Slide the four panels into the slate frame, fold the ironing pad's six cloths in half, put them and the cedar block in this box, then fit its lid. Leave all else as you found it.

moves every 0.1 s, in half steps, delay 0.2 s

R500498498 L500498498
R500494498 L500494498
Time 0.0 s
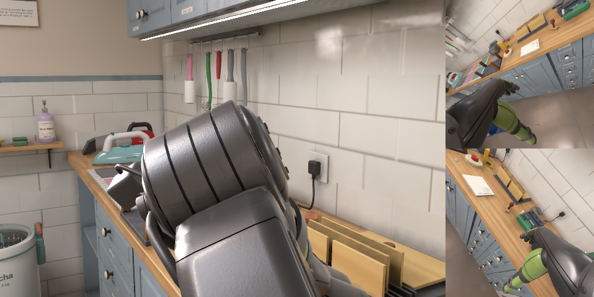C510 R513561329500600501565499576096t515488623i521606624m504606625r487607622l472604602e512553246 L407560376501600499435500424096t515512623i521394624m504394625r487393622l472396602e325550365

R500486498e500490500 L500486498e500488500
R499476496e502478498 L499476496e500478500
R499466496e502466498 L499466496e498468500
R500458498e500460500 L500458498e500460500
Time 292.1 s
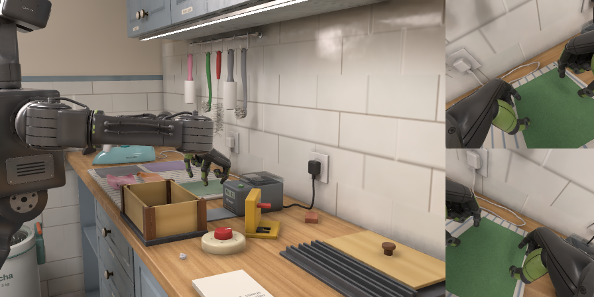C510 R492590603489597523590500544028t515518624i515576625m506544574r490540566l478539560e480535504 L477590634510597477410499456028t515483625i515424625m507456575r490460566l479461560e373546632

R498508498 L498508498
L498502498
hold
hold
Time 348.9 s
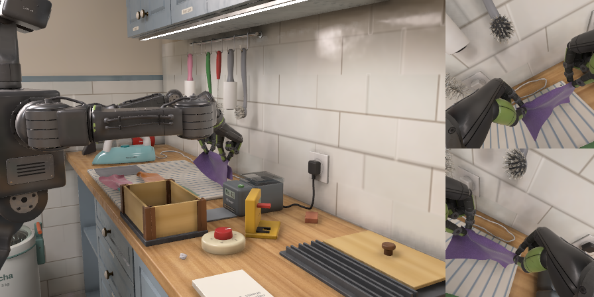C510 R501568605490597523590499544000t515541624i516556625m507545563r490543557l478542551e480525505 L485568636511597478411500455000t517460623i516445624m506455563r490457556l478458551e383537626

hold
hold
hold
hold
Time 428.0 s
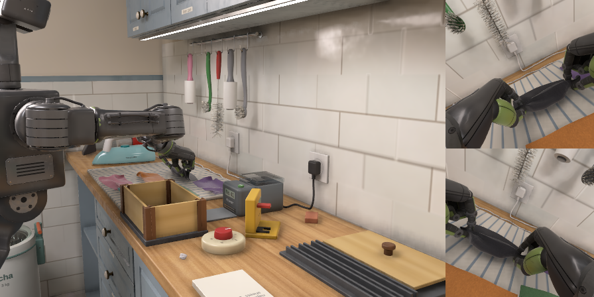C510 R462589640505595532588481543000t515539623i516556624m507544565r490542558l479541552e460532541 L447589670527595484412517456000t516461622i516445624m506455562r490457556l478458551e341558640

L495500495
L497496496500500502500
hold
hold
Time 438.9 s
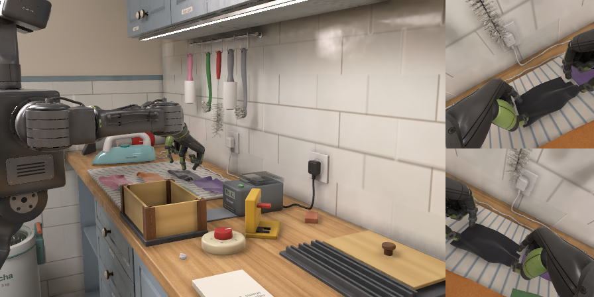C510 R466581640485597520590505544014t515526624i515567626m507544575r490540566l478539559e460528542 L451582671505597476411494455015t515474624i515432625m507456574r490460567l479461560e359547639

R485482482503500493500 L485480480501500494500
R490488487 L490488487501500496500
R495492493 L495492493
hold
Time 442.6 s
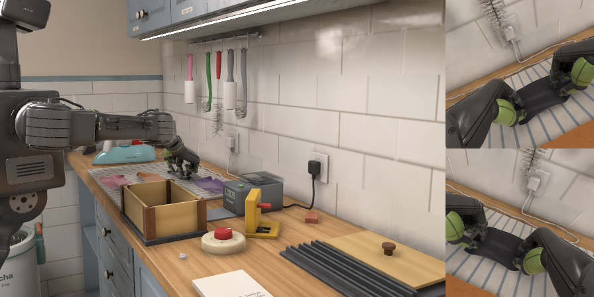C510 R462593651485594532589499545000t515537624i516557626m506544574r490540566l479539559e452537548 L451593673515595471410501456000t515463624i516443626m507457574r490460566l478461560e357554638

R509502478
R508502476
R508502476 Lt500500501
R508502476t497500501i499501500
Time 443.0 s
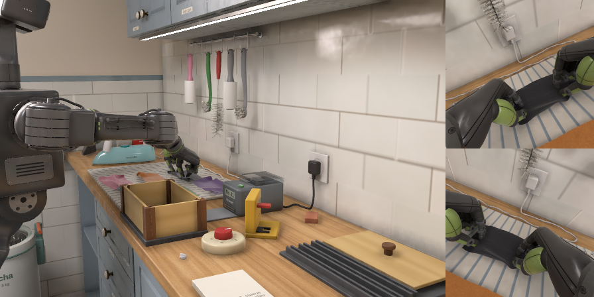C510 R463593649485594532589499545000t517537624i516556626m506544574r490540566l479539559e456536545 L451593673515595471410501456000t515463624i516443626m507457574r490460566l478461560e357554638

R510502474i499502500
R510502474 Lt499500500
R510502476t495498500 L498502498t498500500
R508504476
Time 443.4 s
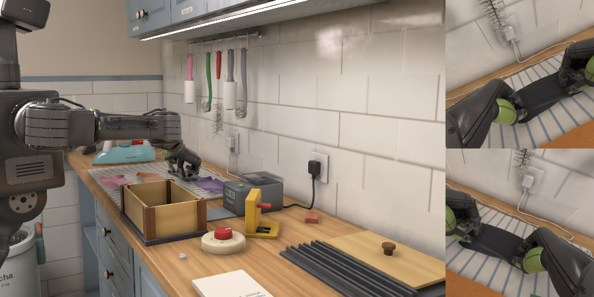C510 R464593645485593532589499545000t517538625i516556625m506544574r490540566l479539559e460536541 L451593673515595471410501456000t516463625i516443626m507457574r490460566l478461560e357554638

R510504476t495498499 Lt497501500
R510504474
R510502474t495497500 L498504498
R506502477
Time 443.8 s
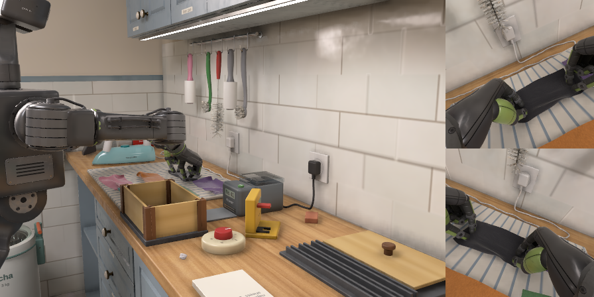C510 R466592641485593532589499545000t516538624i516557625m506544574r490540566l479539559e463535538 L451593673515595471410501456000t516463625i516443626m507457574r490460566l478461560e357554638

R506502485 Lt496501499
R503502491 Li500501500
hold
hold
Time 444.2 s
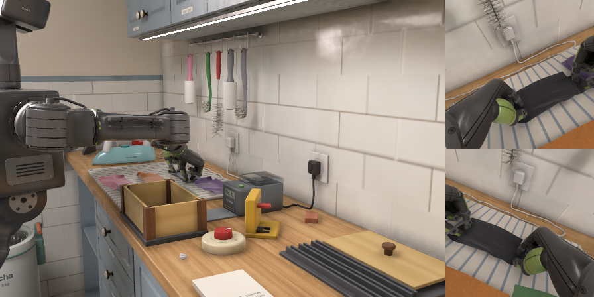C510 R467593638485593532589499545000t514536624i516557625m506544574r490540566l479539559e465535536 L451593673515595471410501456000t516463624i516443626m507457574r490460566l478461560e357554638

R500498498500500500500 L499498496500500500500t496500500
hold
Li500499499
Rt499499501 Li500499500
R499498496 L499496496
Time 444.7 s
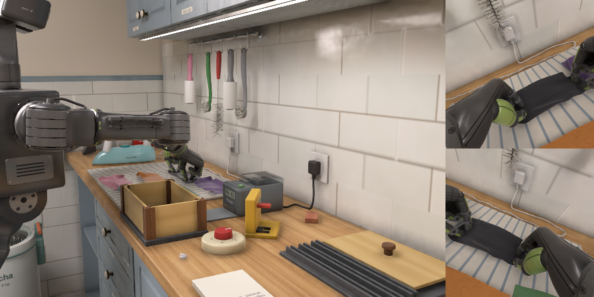C510 R467593638484593532589499545000t513536624i516557625m506544574r490540566l479539559e465535536 L451593673515594471410501456000t515464624i516444626m507457574r490460566l478461560e357554638

Rt500499500
R500498498
hold
Rt500497500i499502500 Lt499501501i500499500
Rt501490501i499508500 Lt500508501i499493500
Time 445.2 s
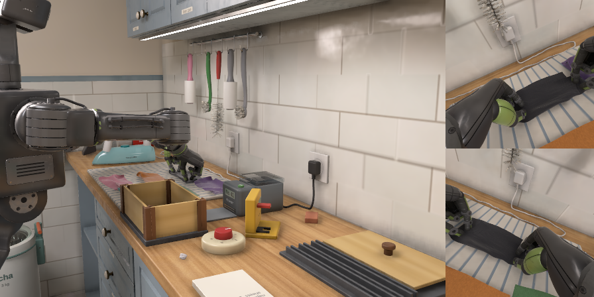C510 R467592638485594532589500545000t514536624i516557625m506544574r490540566l479539559e465535536 L451593673515595471410500456000t513463624i516443626m507457574r490460566l478461560e357554638

Rt501489501i499510500 Lt500510501
Rt501491500i499507500 Lt500510500
Rt500495500i500501500 Lt500507500
hold
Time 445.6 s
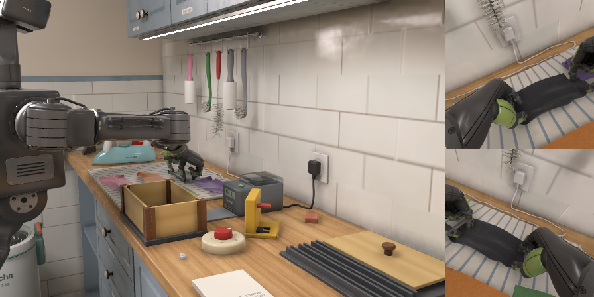C510 R467593638485594532589499545014t515526625i515566625m506544574r490540566l479539559e465535536 L451593673515595471410501456010t514472625i515436626m507457574r490460566l478461560e357554638

Rt500502500i500498500 Lt501503500
Rt500510498i501494498m500500498r500500499l500500499 Lt501502500
Rt501516496i502489496m500500497r500500497l500500497 Lt501501500
Rt501515496i502489496m500500497 L499498496t500499500
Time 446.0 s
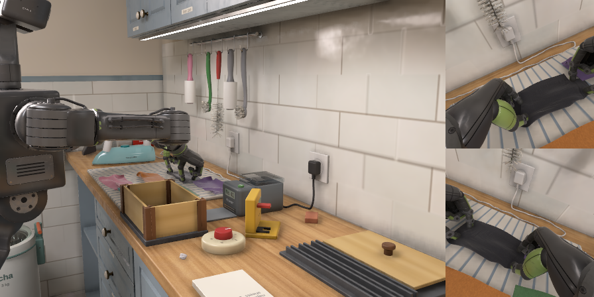C510 R467592638485594532589499545010t515529624i516563625m506544574r490540566l479539559e465535536 L451593673515595471410501456013t515474624i515436626m507457574r490460566l478461560e357554638

Ri501493498m500500497r500500497l501500497
Ri500498500m500500497r500500497l501501498 Lt500498500
Rt499488503i498510503m500500502r500500502l500500502
Ri498510503m500500502l500499503 Lt500498500
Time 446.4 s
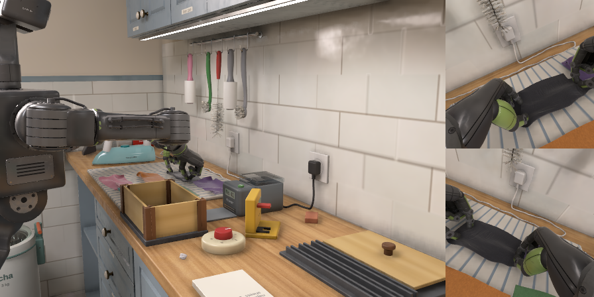C510 R467592638485594532589499545000t516541621i517554622m506544569r491540561l479539555e465535536 L451593673515595471410501456012t515474624i515436626m507457574r490460566l478461560e357554638

Rm500500502 Lt500498500
Rm500500502r499500502l500500502 Lt500498500
Lt500498500
Rm500500502 Lt500498500
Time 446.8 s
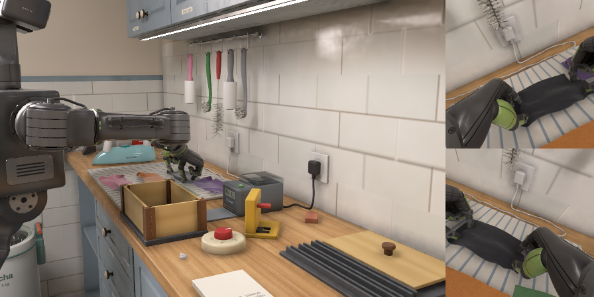C510 R467592638485594532589499545009t515530624i515564625m507544573r490540565l479539559e465535536 L451593673515595471410500456010t515471625i515436626m507457574r490460566l478461560e357554638

R499496496 L497496496
R499490496496502499500 L495492497502500502500
R500478498491502497500 L495480495505498505500
R496466503491500495500 L496464490507498505500
R497458496491500493500t500499500i500502500 L499454482509498505500t500502500i500499500
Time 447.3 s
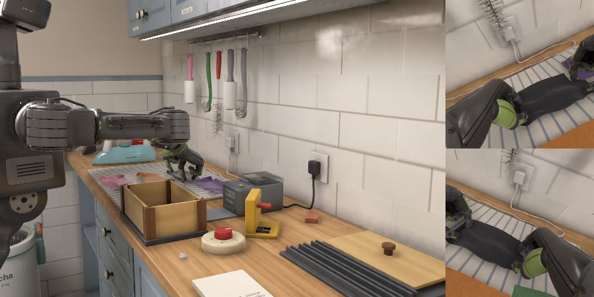C510 R467590638486595528590500544009t515529624i515564625m507544574r490540566l479539560e464533537 L451590673513595473410499455009t515470625i515436626m507457574r490460566l478461560e356553638

R502454486489500494500 L502452471507498505500
R506456473493498497500t500497500i500503500 L504454461505498503500t500503500i500497500
R511460458498496498500 L506460450502496502500
R515468453500494500500t500497500i500503500 L508466448500496502500t500503500i500496500
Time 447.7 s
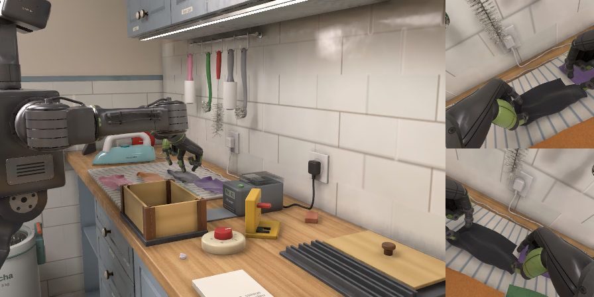C510 R467582636489597523589499545012t515528624i515566625m507544574r490540566l479539560e464527537 L451582668511597477411499454011t515472625i515435626m507457574r490460566l478461560e355551640

R511472458 L507472454500496500500
R507478467498496500500t500498500 L505478465t500502500
R504484477 L500486478500498500500
R502490486 L500490486
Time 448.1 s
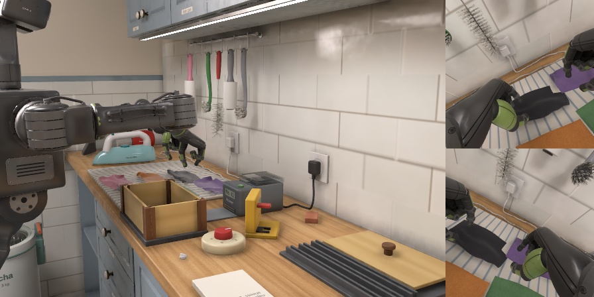C510 R470576627489597522588499548016t515525624i515569625m507544574r490540566l479539560e470523529 L452576658511597478412499452016t515475625i515431626m507457574r490460566l478461560e354550640

L501494492
hold
hold
hold
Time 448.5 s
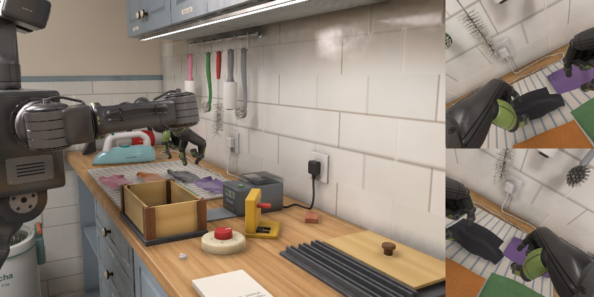C510 R470575626489597521588500548017t515525624i515569625m507544574r490540566l479539560e471522528 L453575657511597478413499451016t515475625i515431626m507457574r490460566l478461560e354550640

B496502496
B485506484
B471512471
B463516463
B464515464
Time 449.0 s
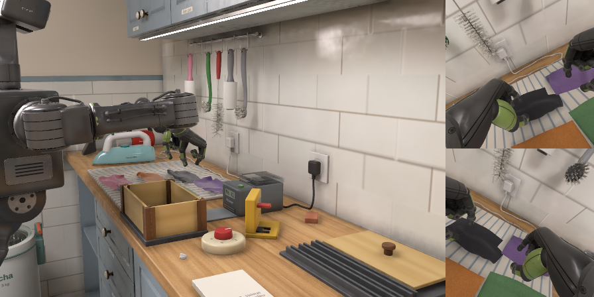C510 R470576619489597521590500544017t515525624i515569625m507544574r490540566l479539560e465522520 L454576651509597477410498455016t515475625i515431626m507457574r490460566l478461560e352550638

B474511474
B488505489
R517512507500500502500
L515506504
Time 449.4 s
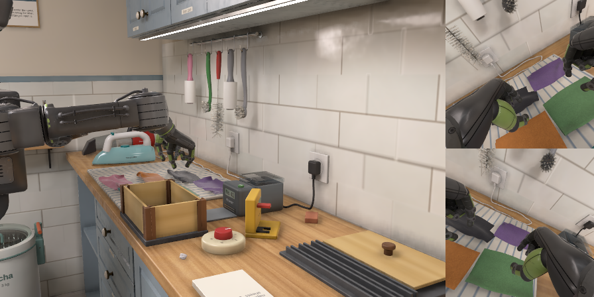C510 R462574605492597523593499537017t515524624i515569625m507544574r490540566l479539560e452522509 L448574638509597477407500463016t515475625i515431626m507457574r490460566l478461560e351550634

hold
hold
R487488492
hold
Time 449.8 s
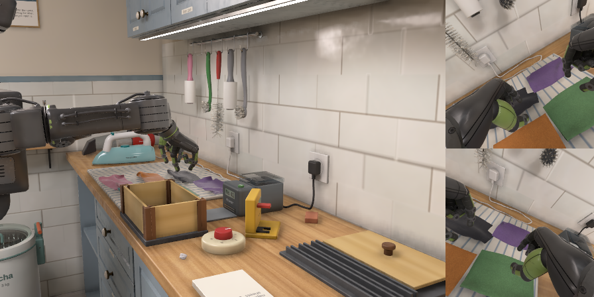C510 R466576606491597523593500537017t515524624i515569625m507544574r490540566l479539560e453522508 L452576640508597477407498462016t515475625i515431626m507457574r490460566l478461560e351550635

hold
hold
hold
R497498492500500502500i500501500 L497498492500500502500t500501500i500499500
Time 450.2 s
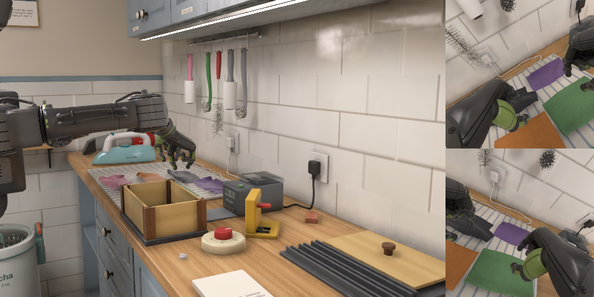C510 R464575606491597523593499537017t515524624i515569625m507544574r490540566l479539560e453522508 L450575639508597477407499462016t515475625i515431626m507457574r490460566l478461560e350550634

R492498485499498504500t500499500i500502500 L492498485499498504500t500502500
R491500479497498507500 L486500478497498505500
R490504475495498509500t500498500i499502500 L485504472495498507500t500502500i499498500
R487506470494498511500 L484506464494498511500
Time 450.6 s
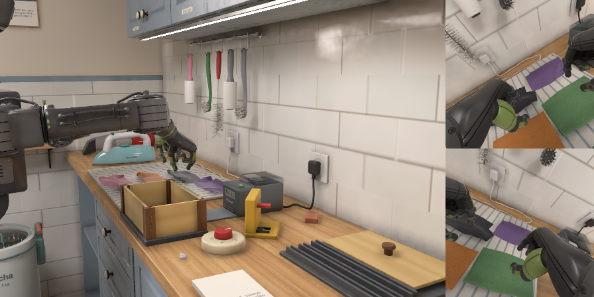C510 R463575604489597522593502538018t515524624i516570625m507544574r490540566l479539560e454522507 L449576637507597476408497462018t515476624i515430626m507457574r490460566l478461560e350551635

R484508464494496513500t500497500i500502500 L483506458492496513500t500502500i500497500
R484508462494496513500 L481506456492496513500
R484508462492496513500t500497500i500503500 L479508457492496513500t500503500i500498500
R484506464492496513500 L479508459492496513500
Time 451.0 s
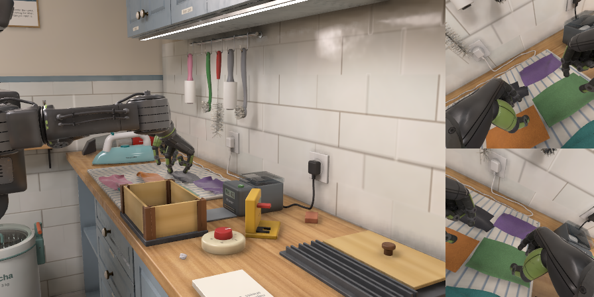C510 R460578597479596517591513540022t515521624i515572625m507544574r490540566l479539560e456523502 L445577629498596471410486460022t515479624i515427626m507457574r490460566l478461560e350551634

R484506464492496513500t500498500i500502500 L481508458492496513500t500503500i500498500
R484508464492496515500 L481506458492498513500
R482510464494496515500t500498500i500502500 L481508458492498513500i500498500
R485512468494496513500 L482512464492496511500
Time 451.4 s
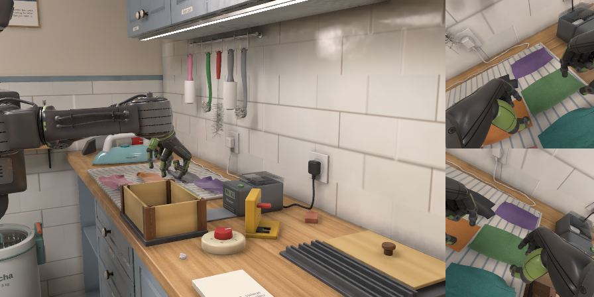C510 R456580589469594511588524541025t515519624i515575625m507544574r490540566l479539560e457524496 L441580620490593465413475458026t515482624i515425626m507457574r490460566l478461560e351552634

R488518474493496509500 L485516470493498509500
R491524483497498507500 L489522482495498507500
R495528493499500504500 L495528493499500504500
R497522496 L498524498498500502500
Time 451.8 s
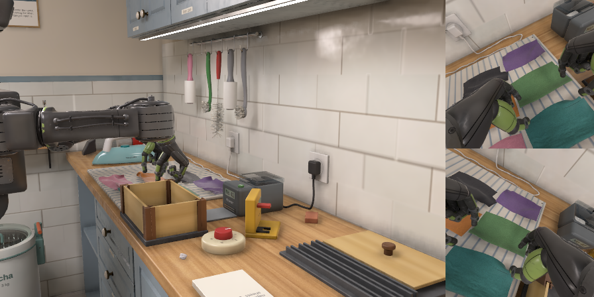C510 R453583584462592506585532542027t515518624i515576625m507544574r490540566l479539560e458526493 L438583614484590460415467458027t515482624i515424626m507457574r490460566l478461560e351555633

R498514498 L498514498
R497506496500500500500
L498500498
R500496498
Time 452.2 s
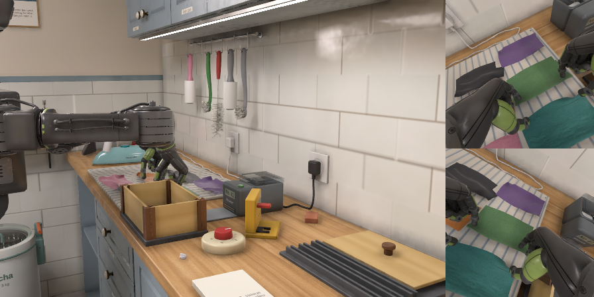C510 R453588583461592506584533542028t515518624i515577625m507544574r490540566l479539560e458528493 L437587613483590459416465458027t515482624i515424626m507457574r490460566l478461560e351556632

hold
hold
hold
R498498498 L498498500
R496498501
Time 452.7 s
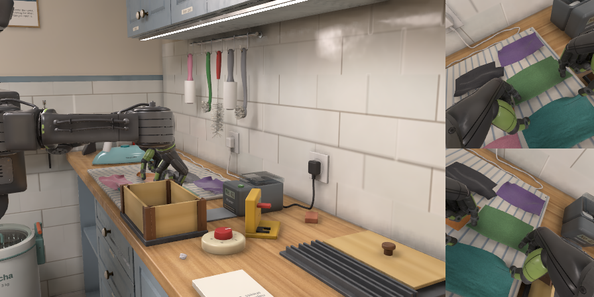C510 R453588583461592506584533542028t515518624i515577625m507544574r490540566l479539560e458528493 L437588613483590459416465458027t515482624i515424626m507457574r490460566l478461560e351556632

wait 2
L498498498
hold
R500500498
L498500498
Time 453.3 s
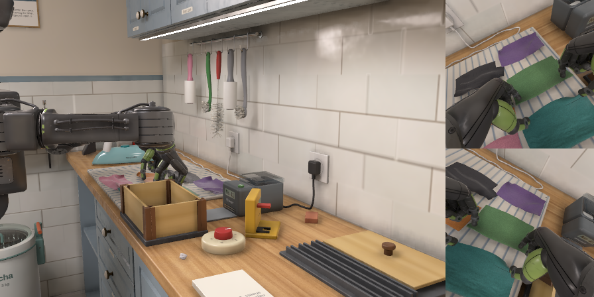C510 R453588584461592506584533542028t515518624i515577625m507544574r490540566l479539560e458528493 L437588614483590459416465458027t515482624i515424626m507457574r490460566l478461560e350556632

R500502498 L498502498
R498502498 L500502498
L500500498
hold
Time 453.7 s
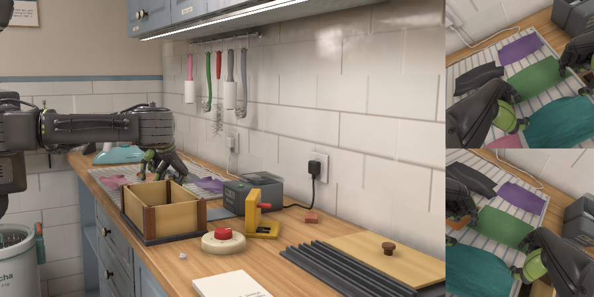C510 R453588584461592506584533542028t515518624i515577625m507544574r490540566l479539560e458529493 L437588614483590459416465458027t515482624i515424626m507457574r490460566l478461560e350557632

L498498498
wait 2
R502498498 L500500500
R504500501 L504500501
R509502503 L509502503
R513502506 L513502504
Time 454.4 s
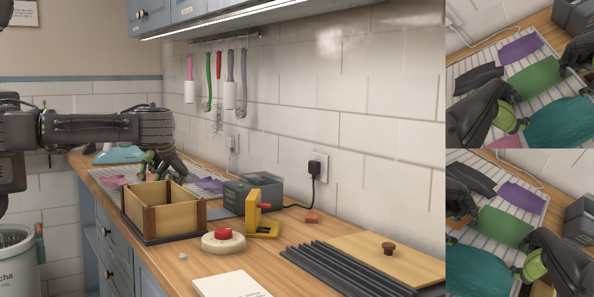C510 R454589584461592506584533542028t515518624i515577625m507544574r490540566l479539560e458529493 L438589614483590459416465458027t515482624i515424626m507457574r490460566l478461560e351557632

R515502506 L515502506
R515502506 L517500507
R515502506 L515500508
R515502508 L515500508
